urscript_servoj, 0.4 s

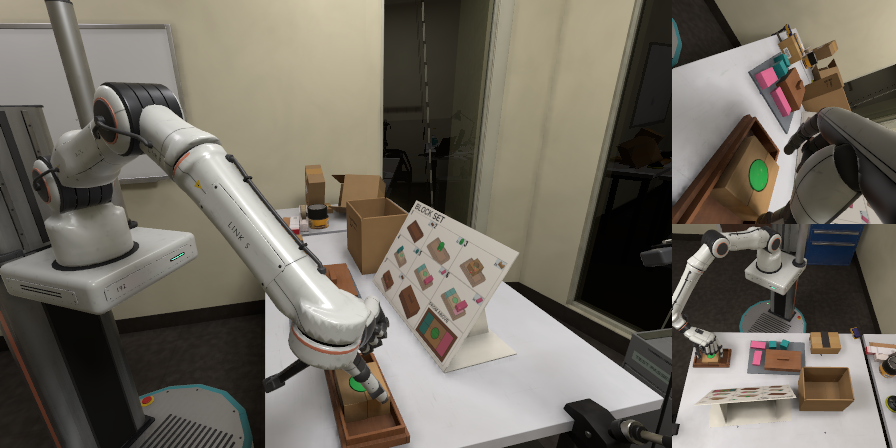R joints 15 63 68 -105 -88 37, 715 14 819, 35 30 -89, -50 86 9, 66, tips 21 6 177, 22 126 178, 9 62 105, -14 58 91, -30 56 82. Torso joints 578. Camera 836 -483 1295, -32 89 -34, 94 33 -4
servoj([0.2565, 1.1055, 1.1903, -1.8308, -1.5344, 0.6505])
rq_move(131)
set_thumb([0.021, 0.006, 0.177])
set_index([0.022, 0.126, 0.178])
set_middle([0.009, 0.062, 0.105])
set_ring([-0.014, 0.058, 0.091])
set_little([-0.030, 0.056, 0.082])
set_torso([0.578])

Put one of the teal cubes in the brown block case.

servoj([0.2004, 0.8654, 1.5888, -1.7580, -1.3406, 0.5547])
rq_move(171)
set_thumb([0.021, 0.023, 0.177])
set_index([0.021, 0.114, 0.178])
set_middle([0.009, 0.061, 0.105])
set_ring([-0.014, 0.057, 0.094])
set_little([-0.030, 0.055, 0.085])
